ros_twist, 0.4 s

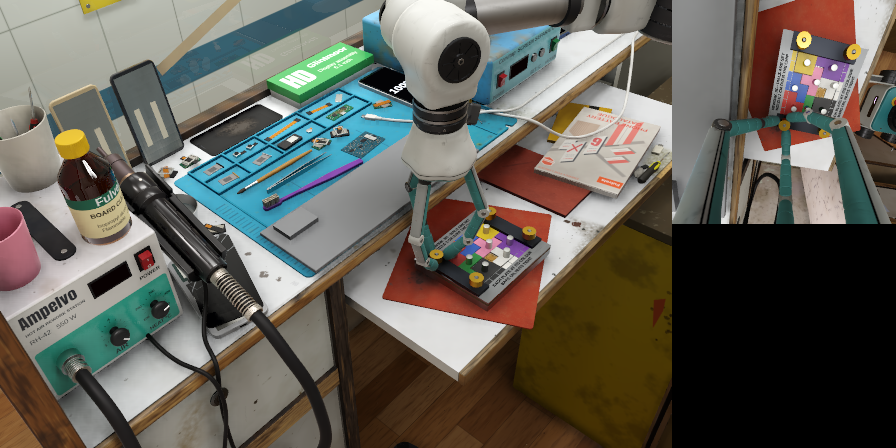R 612 8 748, 0 0 -100, -95 32 1, 16, tips 0 -14 198, 15 2 200, -11 10 200. Base. Camera 235 498 1339, 57 -49 -65, -70 -71 -8

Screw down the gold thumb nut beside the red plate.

twist: {linear: {x: -0.001, y: 0.000, z: 0.003}, angular: {x: 0.00, y: 0.00, z: 0.00}}
gripper: {position: 0.020}
thumb: {thumb_x: 0.000, thumb_y: -0.003, thumb_z: 0.000}
index: {index_x: 0.005, index_y: 0.002, index_z: -0.002}
middle: {middle_x: -0.006, middle_y: 0.003, middle_z: -0.001}
cmd_vel: {linear: {x: 0.000, y: 0.000}, angular: {z: 0.000}}
